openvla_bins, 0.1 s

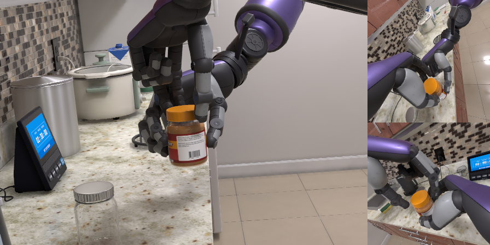R 6 35 1258, 3 72 -70, -100 8 5, 68, tips 26 34 218, 41 129 219, 11 129 219, -18 75 98, -39 74 89. L 4 -34 1234, 9 97 22, 50 15 -85, 82, tips 27 -27 218, 41 -137 220, 12 -135 219, -17 -70 115, -38 -70 101. Camera 476, -8 -97 -22

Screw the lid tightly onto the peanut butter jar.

128 128 128 128 128 128 82 128 128 128 128 128 128 128 128 128 128 128 128 128 128 128 127 127 129 126 106 123 127 128 128 128 128 128 128 128 128 128 128 128 128 129 128 129
